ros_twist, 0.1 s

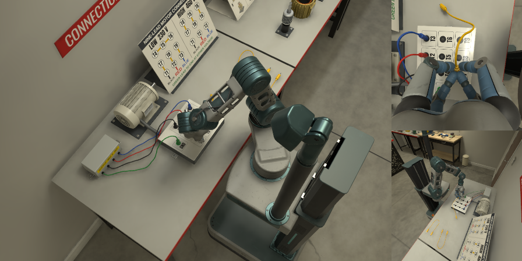R 377 25 110, 11 -38 -92, -72 60 -34, 8, tips 0 -18 155, 19 0 156, 0 9 151, -9 0 151. Base. Camera -76 613 1539, 29 -36 -89, -83 -55 -5

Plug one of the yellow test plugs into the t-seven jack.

twist: {linear: {x: -0.003, y: 0.077, z: -0.050}, angular: {x: -0.90, y: 0.07, z: 0.41}}
gripper: {position: 0.000}
thumb: {thumb_x: 0.000, thumb_y: 0.000, thumb_z: 0.000}
index: {index_x: 0.000, index_y: 0.000, index_z: 0.000}
middle: {middle_x: 0.000, middle_y: 0.000, middle_z: 0.000}
ring: {ring_x: 0.000, ring_y: 0.000, ring_z: 0.000}
cmd_vel: {linear: {x: 0.000, y: 0.000}, angular: {z: 0.00}}
